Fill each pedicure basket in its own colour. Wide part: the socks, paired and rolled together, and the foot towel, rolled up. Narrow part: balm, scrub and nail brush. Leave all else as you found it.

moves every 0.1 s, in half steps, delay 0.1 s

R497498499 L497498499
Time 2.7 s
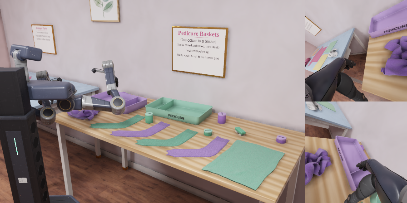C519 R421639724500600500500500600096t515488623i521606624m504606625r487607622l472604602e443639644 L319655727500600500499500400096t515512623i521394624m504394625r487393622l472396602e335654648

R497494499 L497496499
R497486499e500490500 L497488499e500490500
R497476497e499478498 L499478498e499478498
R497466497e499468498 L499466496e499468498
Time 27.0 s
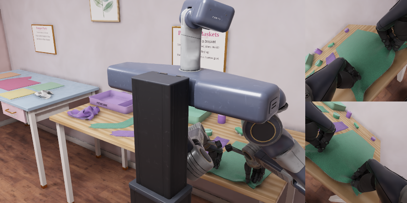C519 R601680512494600504553500585000t515537625i522552626m502551625r487547621l473549610e624633416 L571680539504600494422500438000t513447620i522454624m502451624r488453622l473451610e532623453

R501484502 L499484503
R501484502 L499484504t503505503i499498500m502500500r500496500l500496499
R500488500498500501500 L499488503
Lt502506503m502500500
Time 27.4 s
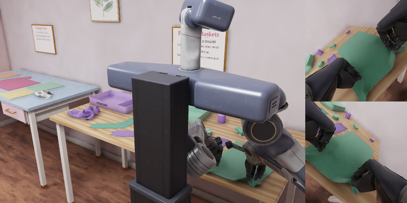C519 R601677512495600504553500585000t516537625i522552626m506552625r487547621l473549610e625633417 L571677539504600494422500438000t513448621i522453625m502451625r488452622l473451609e534621453

Lt503493496i499507498m501504498
R496500501 Lt502496497i500505499m501504499
Lt501503500i501501500m500502500
Lt500507501i501499500m500501500
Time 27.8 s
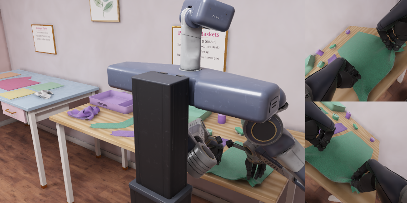C519 R602677512494600503553501585000t516537625i522552626m506552625r487547621l473549610e625632417 L571676539504600494422500438000t513448621i522451625m503449625r488449622l473448609e534621453

Lt499508501i501497501m500499500
Lt499506501i501497501
Lt499504500i501497501m500499500
Lt498506501i502496501m499498501r500499500l499498501
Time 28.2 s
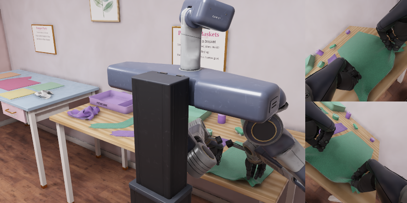C519 R601677513494600503553501585000t516537625i522552626m506552625r487547621l473549610e625633418 L571676539504600494422500438000t514451620i523451625m503451625r488449622l473448609e534621453

L497500497502500499500t498515502i503490502m499490502r499491501l499491501
L494500495504500499500t497525502i503480504m499485502r500487500l498484501
L494500494506500498500t497527502i502479503m499483501r500484500l500482500e496490487
L493502492506500498500t500517501i500485501m501487500r501490499e499482484
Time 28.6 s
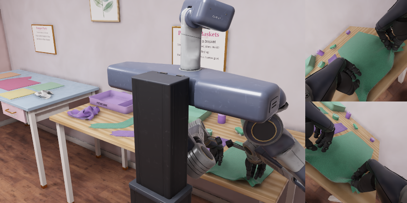C519 R601677513494600503553501585000t516537625i522552626m506552625r487547621l473549610e625633418 L571676539505600496422501438014t511468622i526438628m502440627r487439622l471436610e533621452

L494502489506500498500i499492499m501490500r500491500l502493499e497480484
L494502489506500498500t502502501i498497498m501494499e495482485
L493504490506500498500t502500501i497499498m501498499e495484485
L493508492506500498500t502499501i497500499e496488489
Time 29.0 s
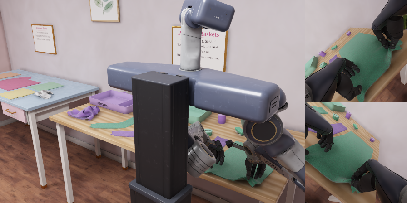C519 R601677513494600503553501585000t516537625i522552626m506552626r487547621l473549610e625633418 L570677537506600501422505438037t512480623i525427627m503428626r487429622l473426609e532617448

L494512494e503490495
L495516497i499501500e508492499
L497514499i499501499e509492503
L497512499e512492505
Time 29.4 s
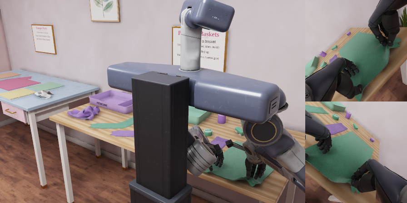C519 R601677512494600503553501585000t516537625i522552626m506552626r487547621l473549610e625633418 L569679536507600503422507438036t514479624i522427627m504428626r487428622l473426609e532615447

L498508501t501499501i499501499e514490504
L498506501e511492503
hold
hold
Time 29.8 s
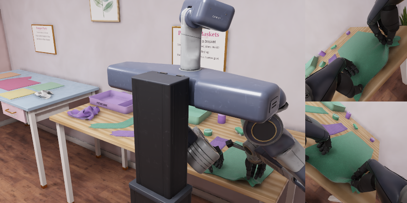C519 R602677513494600503553501585000t516537625i522552626m506552626r487547621l473549610e625633418 L569681536507600503422507438035t514478624i521429625m504428626r487428622l473426609e535613448

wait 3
L497502499
L497504499
L498504501
L498504501t501500500
hold
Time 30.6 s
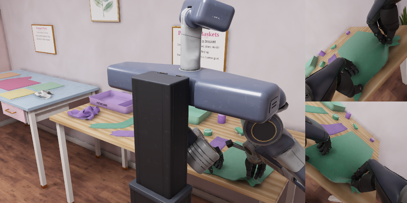C519 R601677513494600503553501585000t516537625i522552626m506552626r487547621l473549610e625633418 L569682536507600502422507438034t514478624i521429625m504428626r487428622l473426609e535613448

hold
L498504501
hold
hold
Lt501499500
hold
hold
L499504498
hold
L499506498
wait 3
L498508501
hold
hold
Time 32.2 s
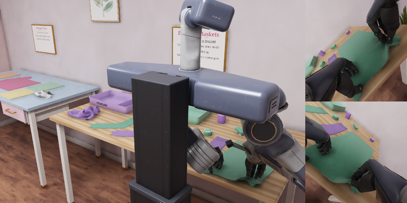C519 R601677512494600503553501585000t516537625i522552626m506552626r487547621l473549610e625633418 L569683536506600502422506438035t515478624i521429625m504428625r487428622l473426609e535613448

L499508498i500501500m500501500r500502500l500501500
Lt500495500i500505500m500505500r500506500l500505500
L499506498
Li500505500m500506500r500506500l500505500
Lt501495500i500505500m500506500r500506500l500505500
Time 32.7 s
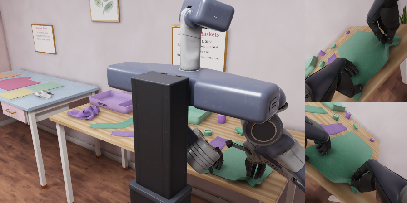C519 R601677512494600503553501585000t516537625i522552626m506552626r487547621l473549610e625633418 L569683536506600502422506438030t514477624i521433625m504432626r487433622l473430609e535613448

Lt501495500i500505500m500506500r500506500l500505500
L498506501i500505500m500506500r500506500l500504500
L498504501t501494500i500505500m500506500r500506500l500504500
Lt500494500i500505500m500506500r500506500l500504500
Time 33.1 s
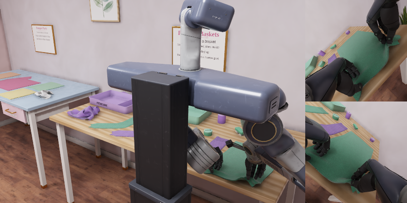C519 R601677512494600503553501585000t516537625i522552626m506552626r487547621l473549610e625633418 L569683536506600502422506438021t515474625i521438625m504438626r487440622l473436609e535613448

Lt500494500i500506500m500506499r500506500l500504500
L497506499t500494500i500506500m500507499r500506499l500504500
Lt500493500i500506500m500506500r500506499l500504500
Lt500493500i500506500m500506500r500506500l500505500
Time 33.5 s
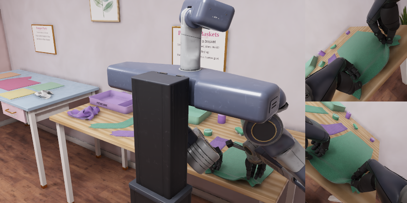C519 R601677513494600503553501585000t516537625i522552626m506552626r487547621l473549610e625633418 L569683536507600502422507438010t515469625i521444626m504445625r487447622l473440609e535613448

Lt500492500i500507499m500506500l500505500
Lt500494499i499504499m501502499l500507500
Lt501484495i499509497m501505498l500506500
Lt502474491i498513495m501508496
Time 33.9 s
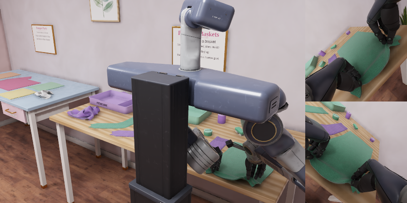C519 R601677512494600503553501585000t516537625i522552626m506552626r487547621l473549610e625633418 L569682536507600503422507438003t515467626i521449626m503450626r487453622l472446609e535613448

Lt503470489i498515494m501510496
Lt503471489
hold
hold
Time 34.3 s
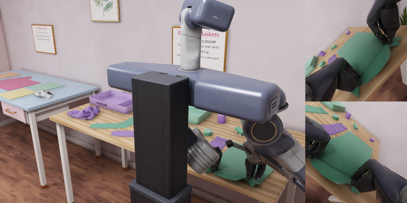C519 R601677512494600503553501585000t516537625i522552626m506552626r487547621l473549610e625633418 L570682536507600503422507438000t513465625i517449625m505451626r487453622l472451609e535613448

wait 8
L496510499
hold
L496508499
hold
hold
R501496502498500501500 L499502503496500501500
R504494507494498502500 L502496508493500504500
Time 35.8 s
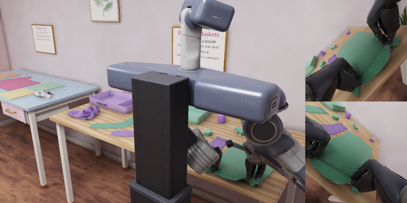C519 R601677512494600503553501585000t516537625i522552626m506552626r487547621l473549610e625633418 L570682536507600502422507438000t513465625i517449625m505451626r487453622l472451609e535613448

R507494510491498505500 L508488512490498507500
R508494512490498507500 L511480515488498508500
R508494512490498507500 L511478515486498509500
R506496511490500509500 L509482516487500511500
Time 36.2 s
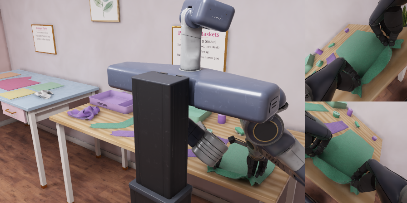C519 R603675515490599496551509585000t516537625i522552626m506552626r487547621l473549610e627632421 L572679539501600494422498437000t513465626i517449625m505451626r487453622l472451609e543610452

R507496508488500510500 L509488514487500511500
R507496508488500510500 L508490512488500510500
R507496510490500509500 L508492512488500510500
R507498510490500507500 L508494512488500510500
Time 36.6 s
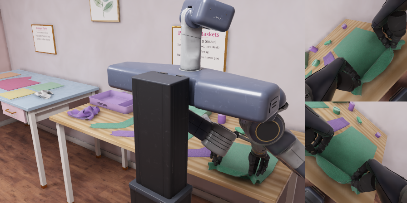C519 R605675516483598489550518584000t516537625i522552626m506552626r487547621l473549610e629630427 L574677541494599486423487438000t513465626i517449625m505451626r487453622l472451609e552605460

R507500510490500507500 L508496512487500511500
R506502511490500509500 L508498512487500511500
R506504513488500510500 L509500514488500510500e527484540
R508506512488500510500 L511502513488500510500
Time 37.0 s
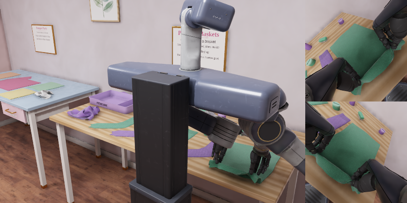C519 R607675519476595480548530582000t516537625i522552626m506552626r487547621l473549610e631629432 L576676544485596475425473440000t513465626i517449625m505451626r487453622l472451609e558602468

R509506510490500509500 L511506513487500511500
R507504510490500507500 L508508512487500511500
R506506511490500507500 L508508512488500510500
R506510511490500509500 L508510512488500510500
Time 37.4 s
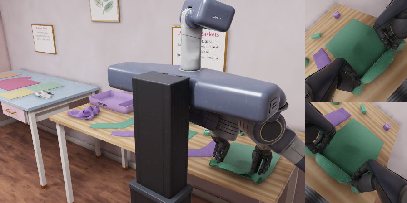C519 R609676521469591472546540580000t516537625i522552626m506552626r487547621l473549610e632627437 L578677546478591466428461443000t513466626i517450625m505451626r487453622l472451609e562600476

R507512508490500509500 L507512510490500509500
R504510507492500507500t505543477 L505512509492500507500
R504508505495500504500 L502510508494500506500
R501506502497500503500 L501508504495500504500
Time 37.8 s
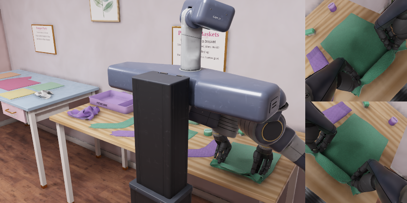C519 R610678522464587467543547577000t516537625i522552626m506552626r487547621l473549610e632626442 L580680548472587460430453446000t513466626i517450625m505451626r487453622l472451609e564601484

hold
R498500501
L498498501500500500500
hold
